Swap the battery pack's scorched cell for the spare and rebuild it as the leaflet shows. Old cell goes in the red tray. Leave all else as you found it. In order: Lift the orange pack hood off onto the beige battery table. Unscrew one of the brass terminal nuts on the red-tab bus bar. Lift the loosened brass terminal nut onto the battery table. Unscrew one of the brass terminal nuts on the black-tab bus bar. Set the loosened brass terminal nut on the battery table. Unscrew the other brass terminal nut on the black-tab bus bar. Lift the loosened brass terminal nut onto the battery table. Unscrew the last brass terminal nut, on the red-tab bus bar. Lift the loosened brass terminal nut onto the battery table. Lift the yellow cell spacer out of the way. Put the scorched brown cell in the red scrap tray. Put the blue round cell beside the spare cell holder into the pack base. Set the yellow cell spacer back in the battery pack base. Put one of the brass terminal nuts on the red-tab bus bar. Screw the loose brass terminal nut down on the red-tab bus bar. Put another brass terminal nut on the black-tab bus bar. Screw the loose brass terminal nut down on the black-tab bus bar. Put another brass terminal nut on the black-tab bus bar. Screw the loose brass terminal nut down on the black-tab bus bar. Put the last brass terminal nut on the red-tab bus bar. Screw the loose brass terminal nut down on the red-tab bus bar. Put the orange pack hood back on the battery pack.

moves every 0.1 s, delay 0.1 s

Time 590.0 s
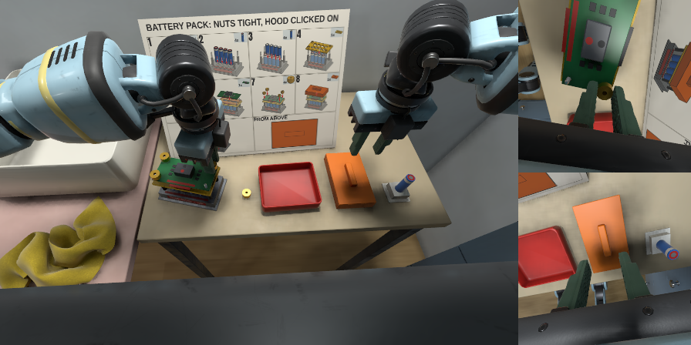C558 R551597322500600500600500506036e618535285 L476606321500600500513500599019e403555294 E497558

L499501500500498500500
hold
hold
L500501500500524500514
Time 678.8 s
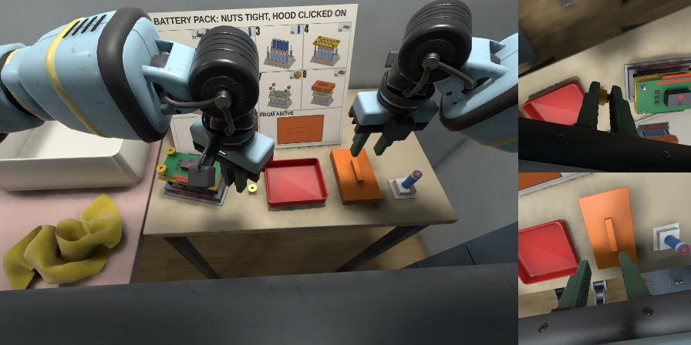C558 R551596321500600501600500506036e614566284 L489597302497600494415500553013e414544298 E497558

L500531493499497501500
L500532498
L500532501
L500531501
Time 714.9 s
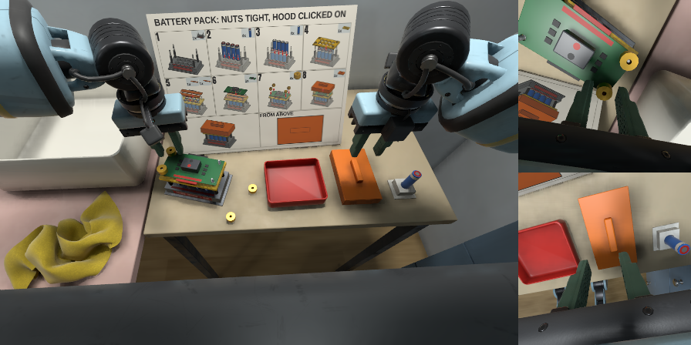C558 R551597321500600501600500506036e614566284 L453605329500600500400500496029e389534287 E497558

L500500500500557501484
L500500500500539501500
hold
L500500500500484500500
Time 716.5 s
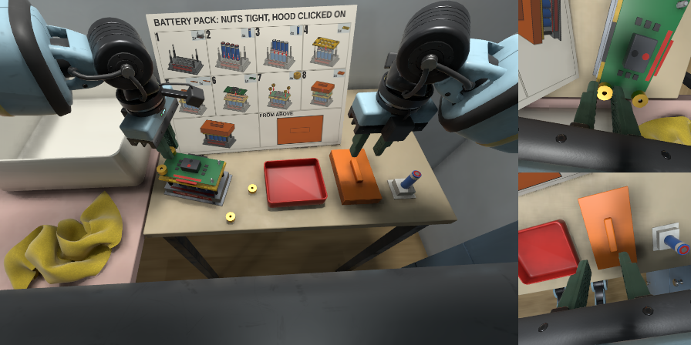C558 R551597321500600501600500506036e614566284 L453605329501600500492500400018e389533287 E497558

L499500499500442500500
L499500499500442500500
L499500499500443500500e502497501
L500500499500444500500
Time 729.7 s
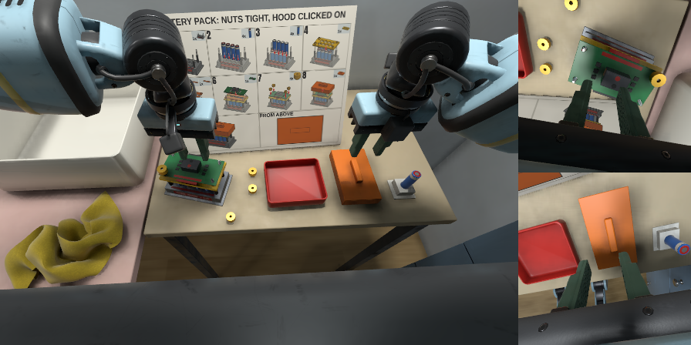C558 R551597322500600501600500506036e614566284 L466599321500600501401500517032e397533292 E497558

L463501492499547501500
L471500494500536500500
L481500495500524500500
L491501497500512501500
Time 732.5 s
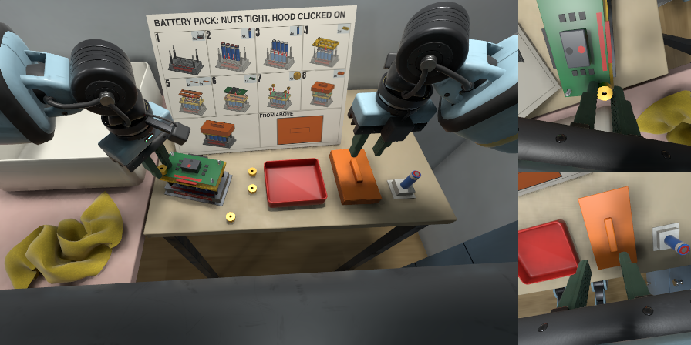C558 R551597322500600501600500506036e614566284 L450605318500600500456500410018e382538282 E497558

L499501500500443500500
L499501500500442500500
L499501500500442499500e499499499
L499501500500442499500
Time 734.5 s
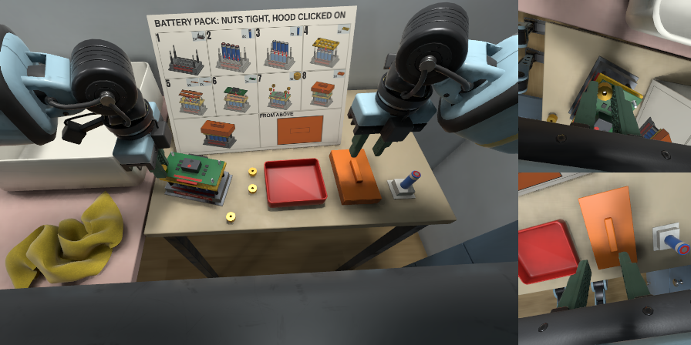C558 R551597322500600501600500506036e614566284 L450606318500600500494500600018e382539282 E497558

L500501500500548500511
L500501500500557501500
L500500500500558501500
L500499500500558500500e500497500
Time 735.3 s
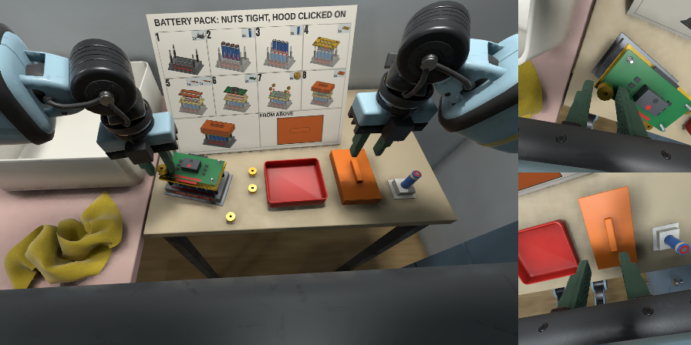C558 R551597321500600501600500506036e614566284 L450606318500600500600500509029e382538282 E497558

L500500500500557500500
L500500500500558500500
L500500500500558501500
L500499501500557501500e501497501
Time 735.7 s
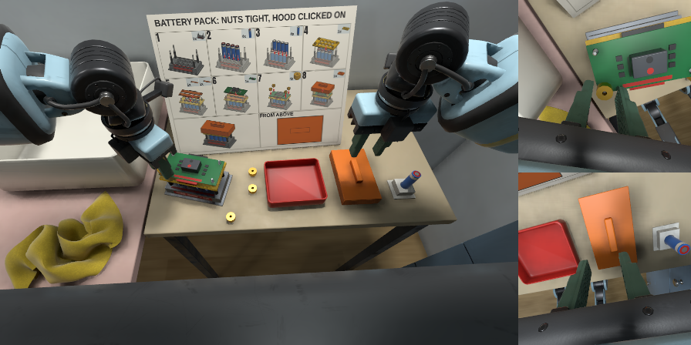C558 R551597322500600501600500506036e614566284 L450606318500600500571500430029e382538282 E497558

L500500500500557500500
L500500500500557500500
L500500500500557501500e500499500
L500500500500557501500
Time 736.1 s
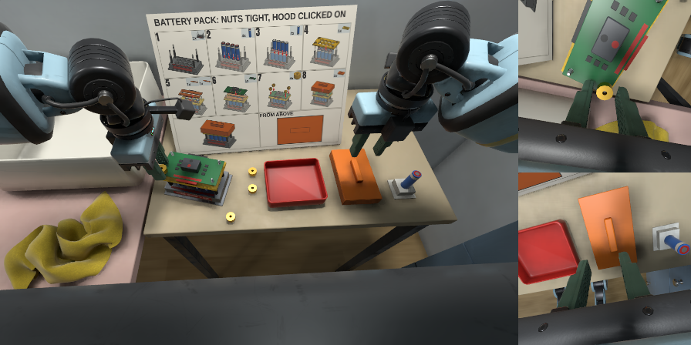C558 R551597321500600501600500506036e614566284 L450605318500600500493500400029e382538282 E497558

L500500500500558500500
L499501500499557500500e500498500
L500500500500557501500
L500499500500557501500
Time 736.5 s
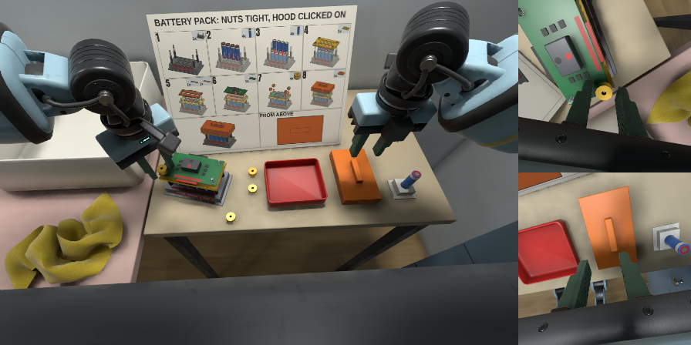C558 R551597321500600501600500506036e614566284 L450605318500600500420500440029e382537282 E497558

L500500500500558500500
L500501500500557500500e499498499
L500500500500557501500
L500499500500557501500
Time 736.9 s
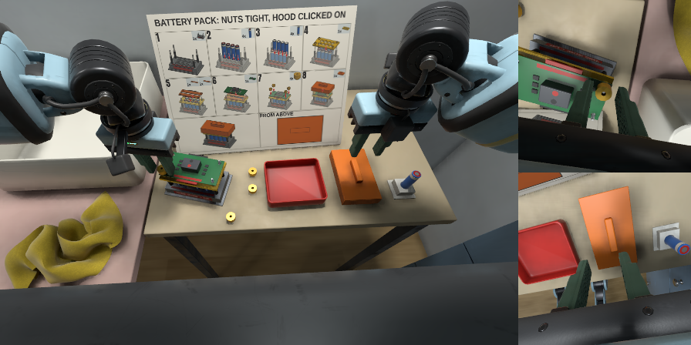C558 R551597322500600501600500506036e614566284 L450606318500600500403500523029e382538282 E497558

L500501500500553500484
L500500500500532500500
L500500500500506500500
L500500500500476500500e500497500
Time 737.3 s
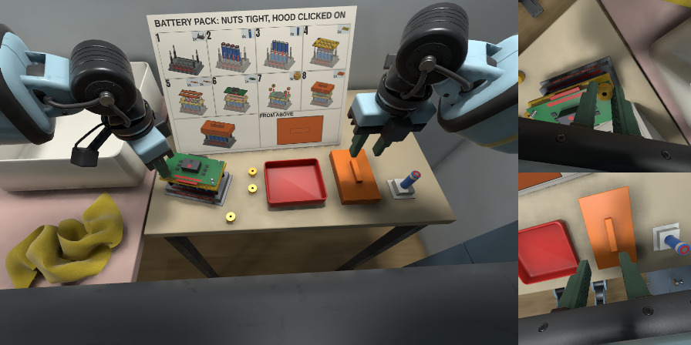C558 R551597322500600501600500506036e614566284 L450606318500600500432500574018e382538282 E497558

L500500500500454500500
L500500500500444500493
L500500500500442500504e501499501
L500500500500443499500
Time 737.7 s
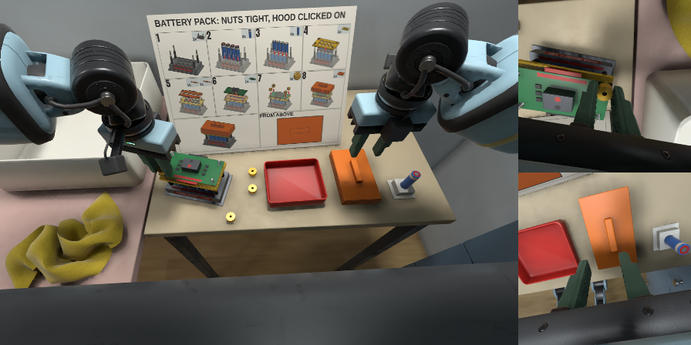C558 R551597322500600501600500506036e614566284 L450606318500600500401500515018e382538282 E497558

L499500500500443499500
L499500500500443499500e499500499
L499500500500443500500
L499500500500443500500
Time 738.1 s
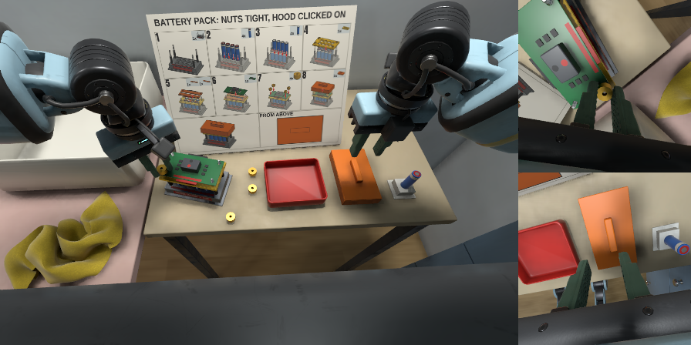C558 R551597322500600501600500506036e614566284 L450605318500600500424500435018e382537282 E497558

L499500500500443500500e500500500
L499500500500443500500
L499500500500443500500
L499500500500443500500e500499500
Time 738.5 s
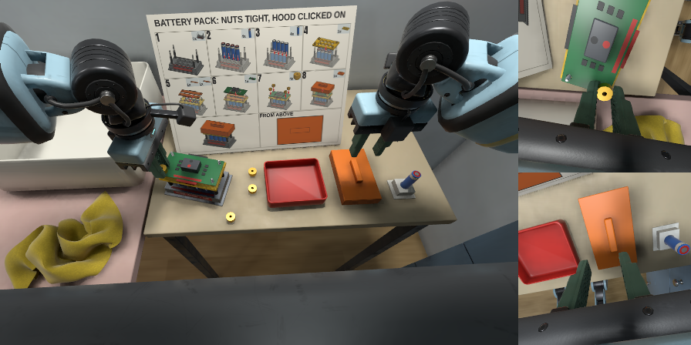C558 R551597322500600501600500506036e614566284 L450606318500600500499500400018e382538282 E497558

L499500500500442500500
L499500500500442500500
L499500500500443499500e499500499
L499500500501443499500
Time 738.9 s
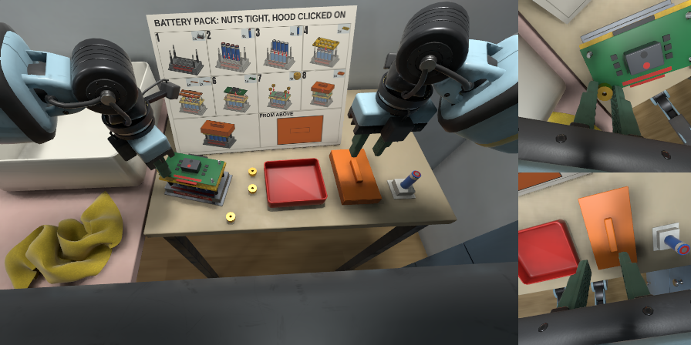C558 R551597322500600501600500506036e614566284 L450606318500600500576500435018e382538282 E497558

L499500500500443500500
L499500500500443500500e500499500
L499500500500443500500
L499500500500443500500
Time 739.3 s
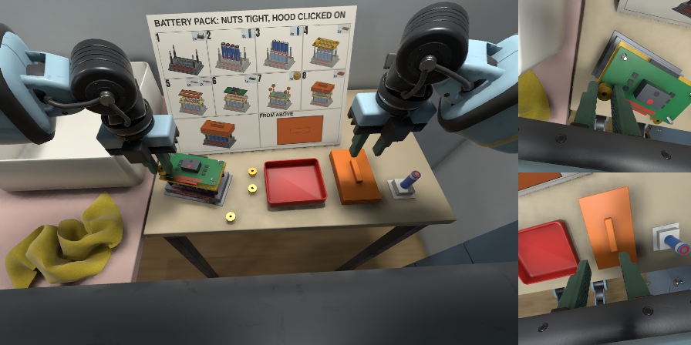C558 R551597322500600501600500506036e614566284 L450606318500600500599500515018e382538282 E497558

L500500500500443499500e500500500
L500500500500443499500
L500500500500443499500
L500500500500443500500e500500500
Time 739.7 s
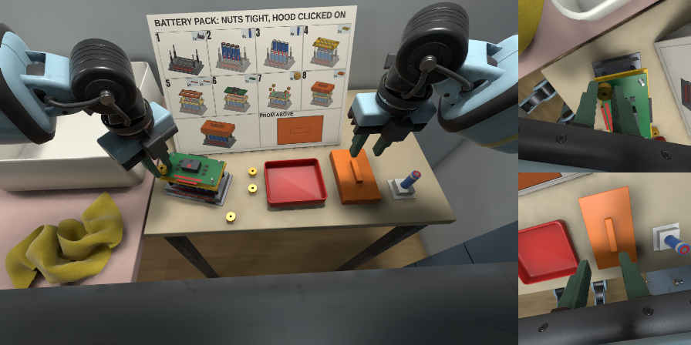C558 R551597322500600501600500506036e614566284 L450606318500600500553500584018e382538282 E497558

L500500500500447500500
L500500500500467500500
L500500500500488500500
hold
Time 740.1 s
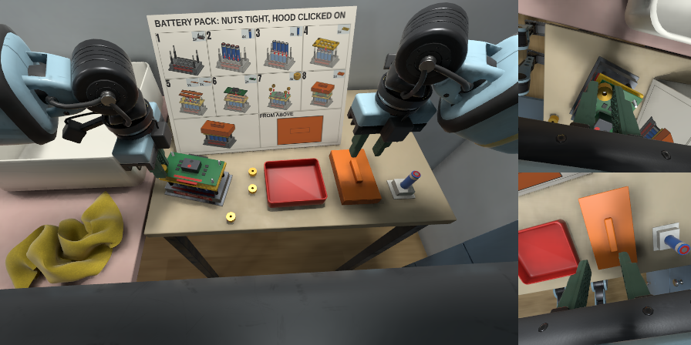C558 R551597322500600501600500506036e614566284 L450606318500600500495500600018e382539282 E497558

hold
L500500500500524500515
L500500500500548500511e500498500
L500500500500557500500
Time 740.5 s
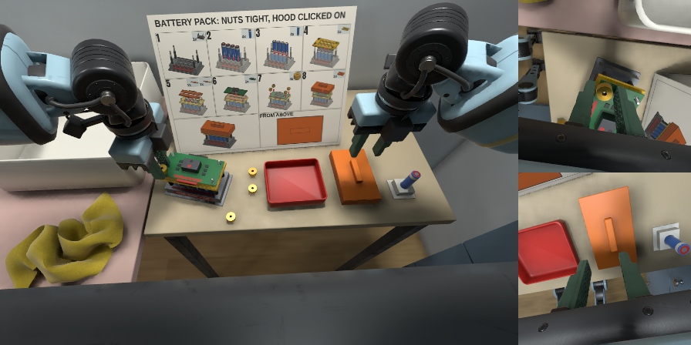C558 R551597322500600501600500506036e614566284 L450606318500600500519500598031e382539282 E497558

L500500500500557500500
L500500500500557500500e500498500
L500500500500557501500
L500500500500558501500
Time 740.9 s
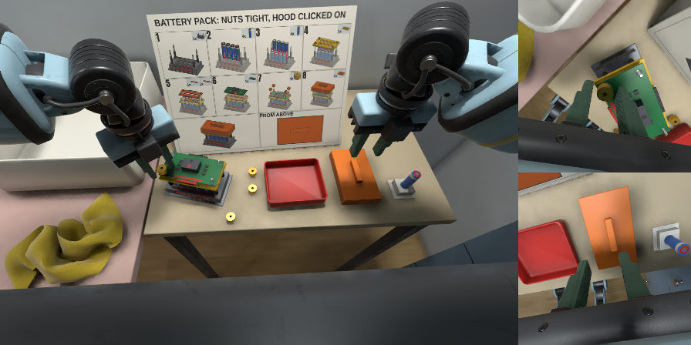C558 R551597321500600501600500506036e614566284 L450605318500600500587500550029e382538282 E497558

L500500500500558500500e499499499
L500500500500557500500
L500500500500557500500
L500500500500557500500e500499500
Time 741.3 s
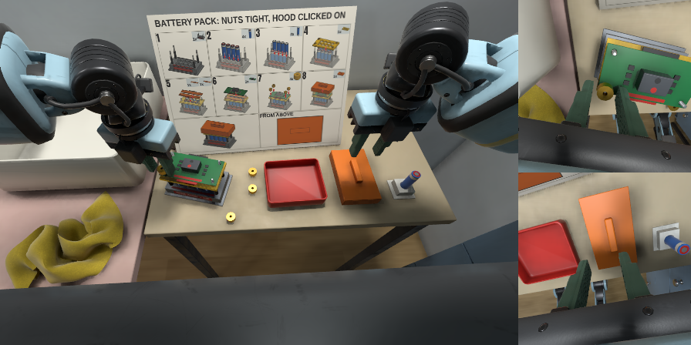C558 R551597322500600501600500506036e614566284 L450606318500600500594500466029e382538282 E497558

L500500500500557500500
L500500500500557501500
L500500500500558501500e501498501
L500499500500558500500
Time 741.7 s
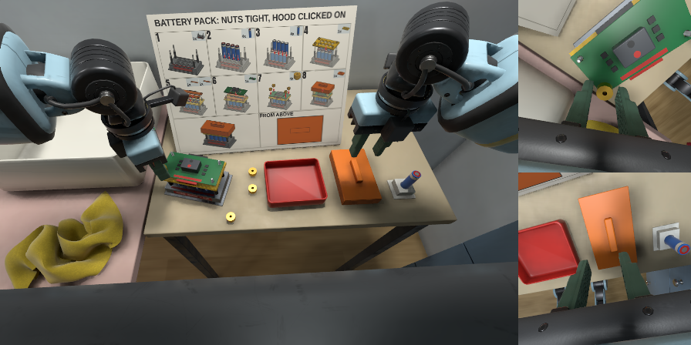C558 R551597322500600501600500506036e614566284 L450606318500600500536500407029e382538282 E497558

L500500500500557500500
L500500500500557500500e499499499
L500500500500557501500
L500500500500557501500
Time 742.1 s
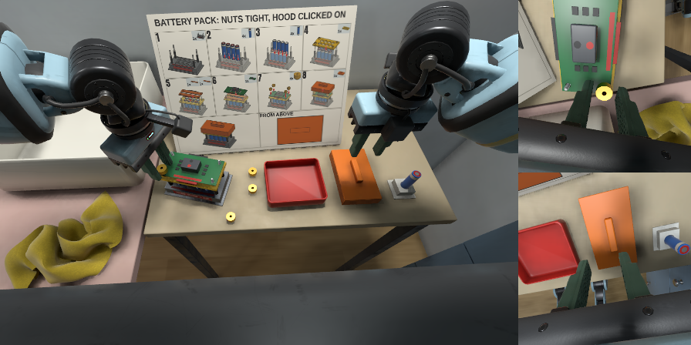C558 R551597322500600501600500506036e614566284 L450605318500600500452500412029e382538282 E497558

L500501500500558500500e500499500
L499500500500558500500
L500500500500557501500
L500500500500557501500
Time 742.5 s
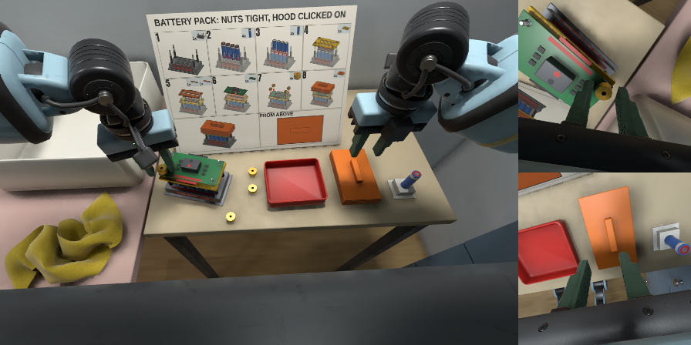C558 R551597322500600501600500506036e614566284 L450605318500600500402500480029e382537282 E497558

L500500500500557501500e500498500
L500500500500557500500
L500500500500553500484
L500500500500532501500
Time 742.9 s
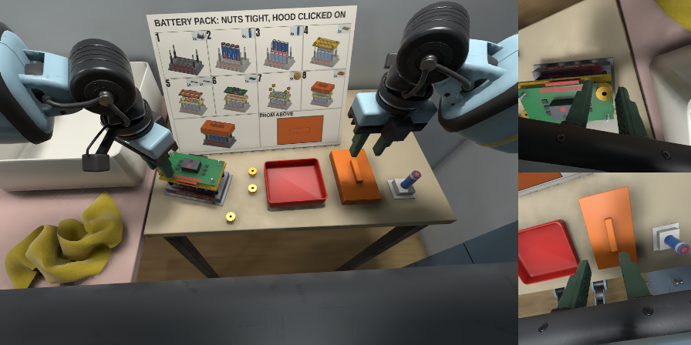C558 R551597322500600501600500506036e614566284 L450605318500600500421500561029e382537282 E497558

L500500500500506501500
L500500501500476500500e500497500
L500500501500454499500
L500500501500444499493
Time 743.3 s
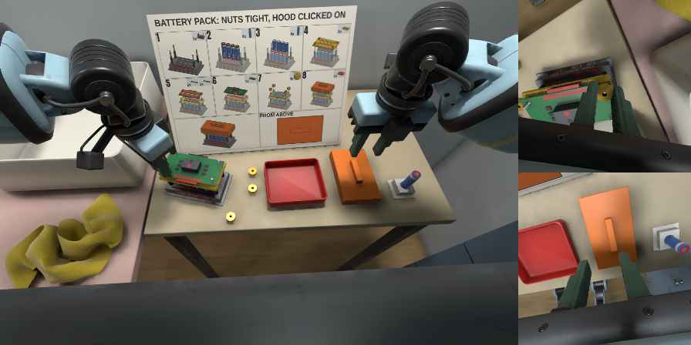C558 R551597322500600501600500506036e614566284 L450606318500600500417500555018e382537282 E497558

L500500501500442500504e501499501
L500500501500443500500
L500500501500443499500
L499500501501442499500
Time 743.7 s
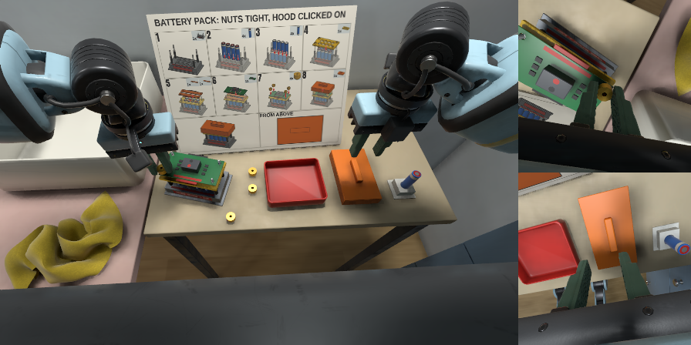C558 R551597322500600501600500506036e614566284 L450605318500600500404500473018e383537282 E497558

L499500501501443500500e500498500
L499500501500443500500
L499500501500443499500
L499500500500443499500e499500499
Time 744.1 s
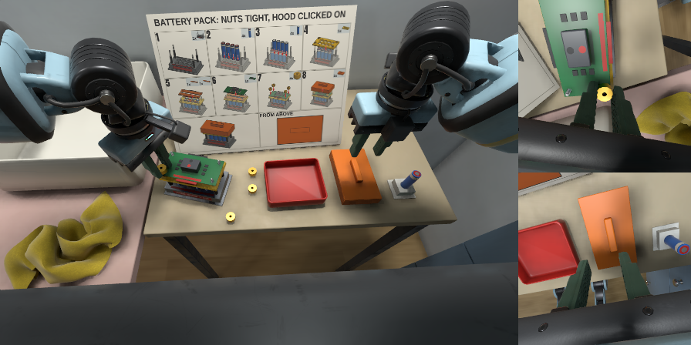C558 R551597321500600501600500506036e613566284 L450605318500600500458500409018e382537282 E497558

L499500500500442500500
L499500500500443500500
L499500500500443500500e500499500
L499500500500443500500
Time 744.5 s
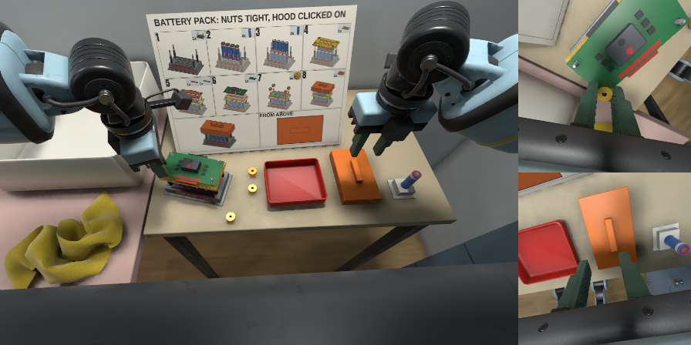C558 R551597321500600501600500506036e614566284 L450605318501600500541500409018e382538282 E497558

L499500500500443500500
L499500499500443500500
L499500499500443500500e500499500
L499500499500443499500
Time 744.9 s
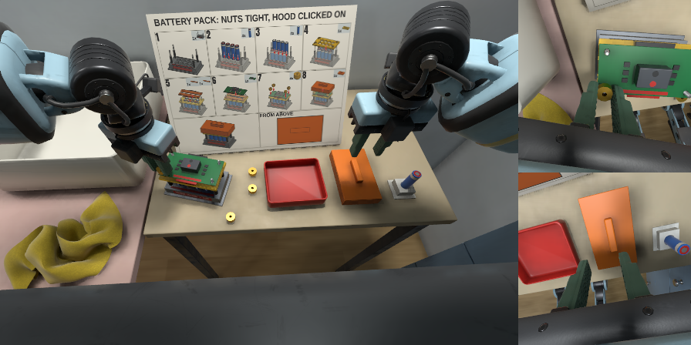C558 R551597321500600501600500506036e614566284 L450605318500600500596500472018e382538282 E497558

L499500499500443499500
L500500499500443500500e500499500
L500500499500443500500
L500500499500443499500
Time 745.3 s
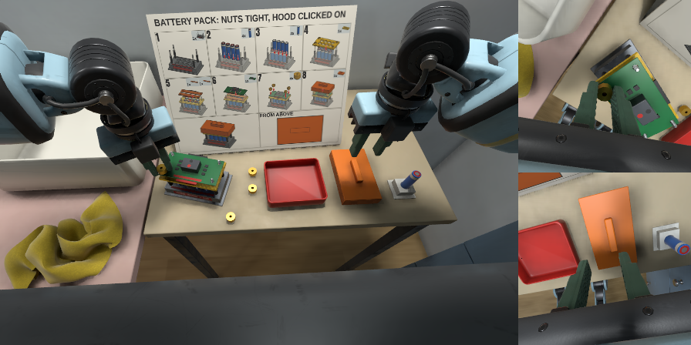C558 R551597322500600501600500506036e614566284 L450605318500600501584500554018e382538282 E497558

L500500499500443499500e500500500
L500500499500443499500
L500500500500446499500
L500500500500466499500
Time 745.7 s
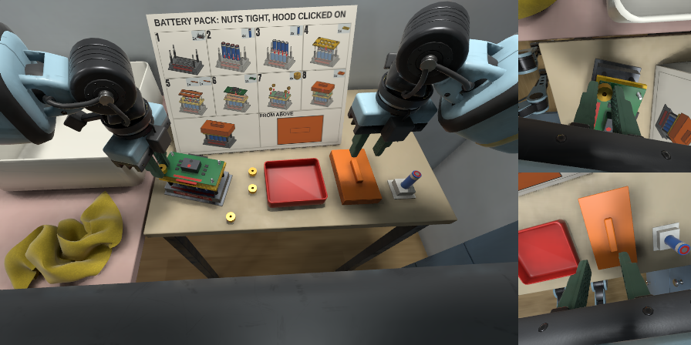C558 R551597321500600501600500506036e614566284 L450605318500600500514500599018e382538282 E497558

hold
L500500500500498500500
hold
hold
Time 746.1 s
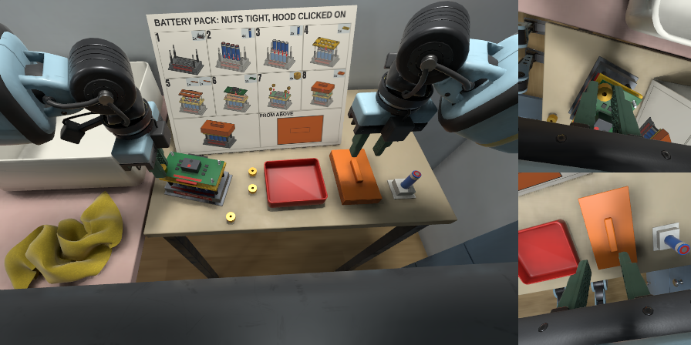C558 R551597322500600501600500506036e614566284 L450605318500600500494500600018e382539282 E497558

L500500500500524500514e502496501
L500500500500548500511
L500500500500557500500
L500500500500558501500
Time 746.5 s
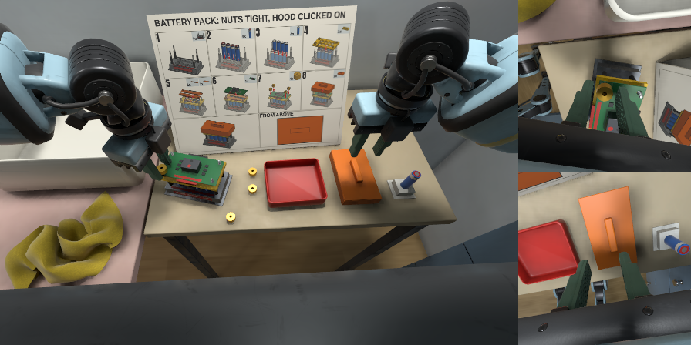C558 R551597322500600501600500506036e614566284 L450605318500600500539500592029e382538282 E497558

L500500500500557501500e501497501
L501500500500557501500
L500500500500557500500
L500500500500558500500
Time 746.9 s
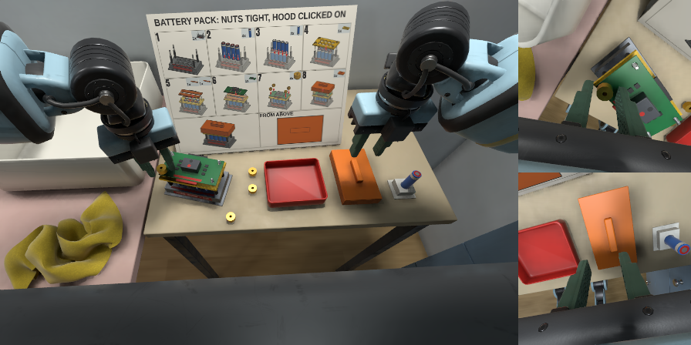C558 R551597321500600501600500506036e614566284 L450605318500600500595500530029e382538282 E497558

L500500500500558500500e500497500
L500500500500557501500
L500499500500557501500
L500500500500557500500
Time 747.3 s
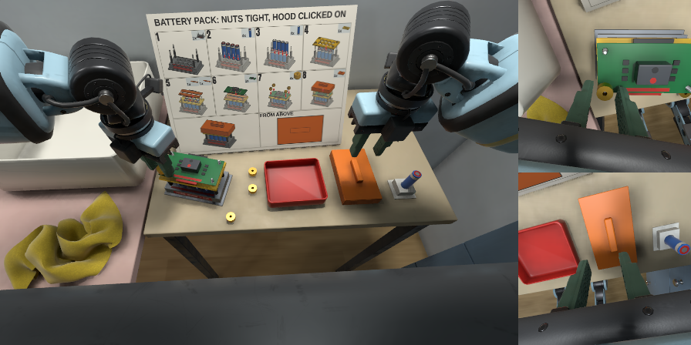C558 R551597321500600501600500506036e614566284 L450605318500600500585500447029e382537282 E497558

L500500500500557500500e499498499
L500500500500557500500
L500500500500558501500
L499501500500557501500e500499500
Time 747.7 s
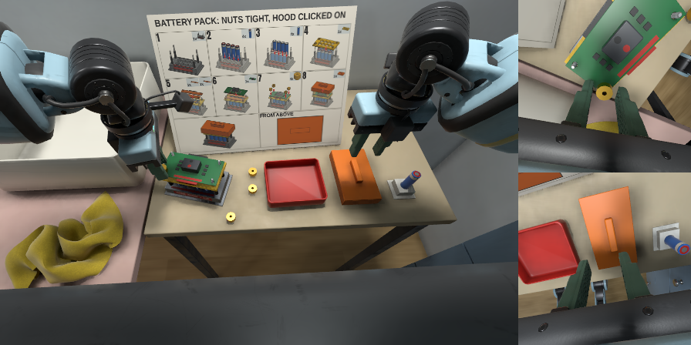C558 R551597322500600501600500506036e614566284 L450605318500600500515500401029e382538282 E497558

L500499500500557500500
L500499500500558500500
L500500500500558501500
L500500500500557501500e501496501
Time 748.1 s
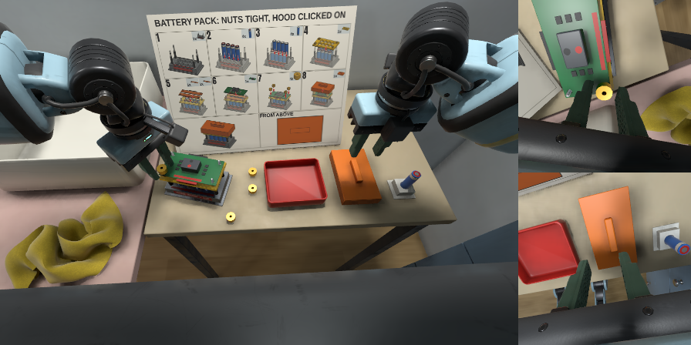C558 R551597322500600501600500506036e614566284 L450605318500600500434500425029e382538282 E497558

L500500500500557501500
L500500500500557500500
L500500500500557500500
L500500500500557501500e500499500
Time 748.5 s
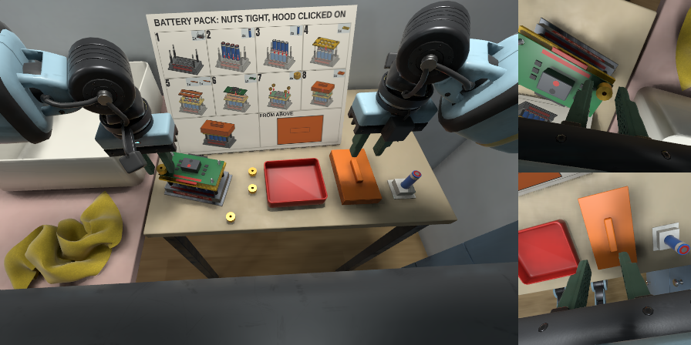C558 R551597321500600501600500506036e614566284 L450605318501600500400501501029e382537282 E497558

L500500500500557501500
L500500500500553501484
L500501500500532501500
L500500500500506500500
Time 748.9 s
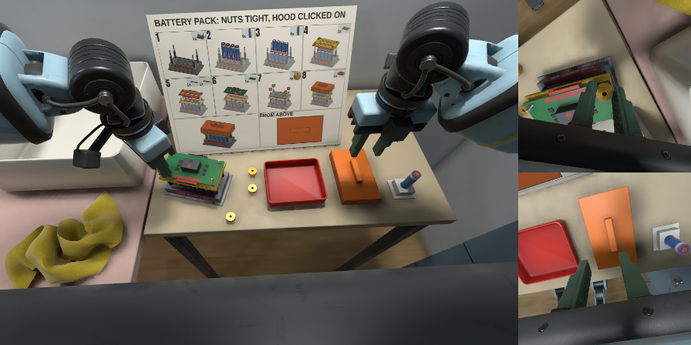C558 R551597322500600501600500506036e614566284 L450605318500600500431500572018e382538282 E497558

L500500500500476500500e500497500
L500500500500454500500
L500500500500444499493
L500500500500443499504e500500500
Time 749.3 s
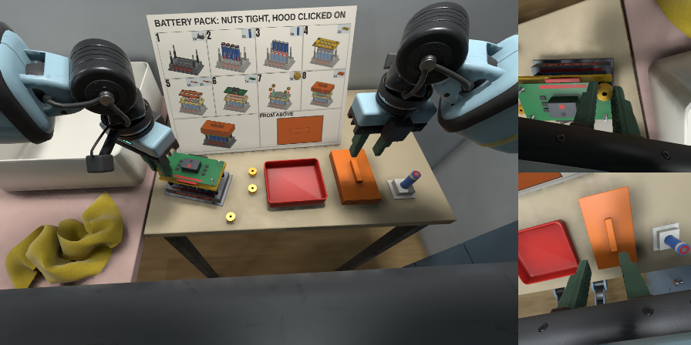C558 R551597322500600501600500506036e614566284 L450605318500600500407500536018e382537282 E497558

L500500501500443499500
L500500501500443499500
L500500501500443499500e500499500
L499500500500443499500
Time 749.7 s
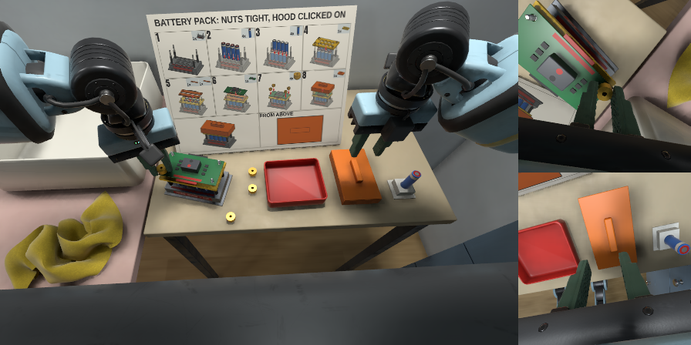C558 R551597322500600501600500506036e614566284 L450605318500600500412500453018e382538282 E497558

L499500500500443500500
L499500500500443500500
L499500500501443500500e499499499
L499500500501442500500
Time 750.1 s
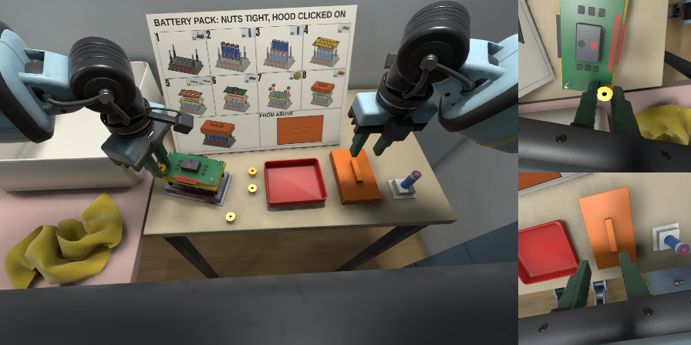C558 R551597321500600501600500506036e614566284 L450605318500600500478500402018e382538282 E497558

L499500500500443500500
L499501500500443499500e500499500
L499501500500443499500
L499501500500443500500
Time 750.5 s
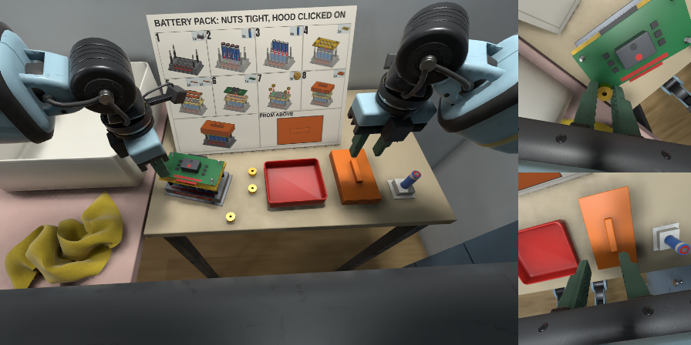C558 R551597321500600501600500506036e614566284 L450605318500600500560500420018e382538282 E497558

L499501500500443500500
L499501499500443500500e500499500
L499501499500443500500
L500501499500443499500
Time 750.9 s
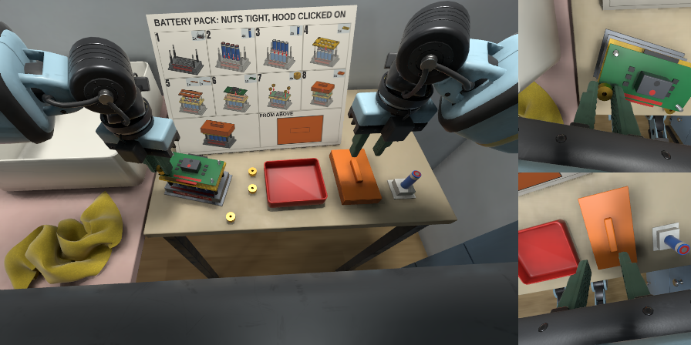C558 R551597321500600501600500506036e614566284 L450605318500600500600500493018e382538282 E497558

L500501499500443499500e500500500
L500501500500443499500
L500501500500443499500
L500501500500443499500e499500499
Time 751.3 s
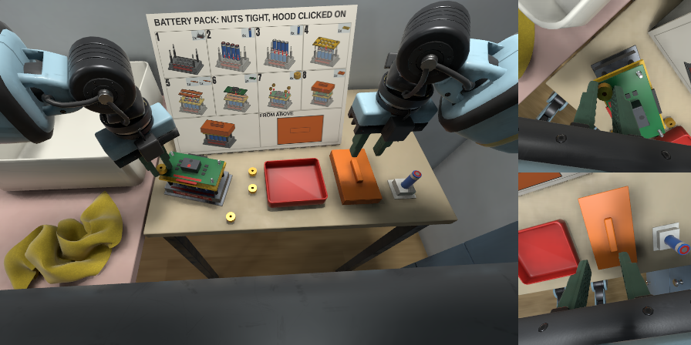C558 R551597321500600501600500506036e614566284 L450605318500600500570500571018e382538282 E497558

L500501500500443499500
L500501500500447499500
L500501500500466500500
hold
